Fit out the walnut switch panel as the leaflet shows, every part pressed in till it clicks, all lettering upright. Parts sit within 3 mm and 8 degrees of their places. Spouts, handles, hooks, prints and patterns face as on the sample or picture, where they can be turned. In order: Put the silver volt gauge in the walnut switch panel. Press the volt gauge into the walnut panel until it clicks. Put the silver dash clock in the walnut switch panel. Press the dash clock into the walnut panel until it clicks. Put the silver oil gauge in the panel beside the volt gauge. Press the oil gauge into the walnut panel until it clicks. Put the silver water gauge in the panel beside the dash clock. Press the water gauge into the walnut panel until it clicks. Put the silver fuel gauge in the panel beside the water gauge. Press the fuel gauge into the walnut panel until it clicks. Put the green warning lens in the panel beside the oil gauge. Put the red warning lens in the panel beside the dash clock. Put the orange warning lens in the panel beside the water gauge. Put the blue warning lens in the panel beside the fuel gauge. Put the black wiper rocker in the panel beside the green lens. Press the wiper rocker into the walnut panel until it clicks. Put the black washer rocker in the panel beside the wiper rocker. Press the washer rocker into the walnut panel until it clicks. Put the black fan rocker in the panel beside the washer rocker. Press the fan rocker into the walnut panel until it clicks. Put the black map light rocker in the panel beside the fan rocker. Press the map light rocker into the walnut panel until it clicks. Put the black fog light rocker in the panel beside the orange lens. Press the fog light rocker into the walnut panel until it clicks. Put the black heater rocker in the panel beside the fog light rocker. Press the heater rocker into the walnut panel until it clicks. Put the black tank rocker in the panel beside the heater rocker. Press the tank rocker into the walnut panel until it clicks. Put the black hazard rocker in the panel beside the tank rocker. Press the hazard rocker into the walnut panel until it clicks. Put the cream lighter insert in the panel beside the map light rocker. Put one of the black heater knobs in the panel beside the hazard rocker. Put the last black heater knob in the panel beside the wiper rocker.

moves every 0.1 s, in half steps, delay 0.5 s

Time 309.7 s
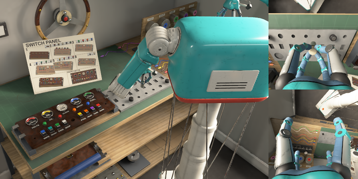C538 R635658611500600500400500491126t500427623i572500623m500572623r428500623e701633600 L525747586500600501493501400016t500514623i516500623m500485623r486500623e497708522

L420490436e475458419
L420492436e482458420
L420494436
L420498436
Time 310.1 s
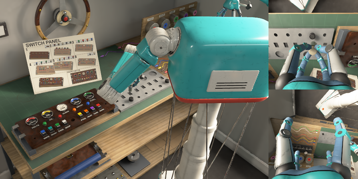C538 R635658611500600500400500491126t500427623i572500623m500572623r428500623e701633600 L507744572501600501492501400016t500514623i516500623m500485623r486500623e486702505

L420500436500500500500
L420500436
L420500436
L418498437
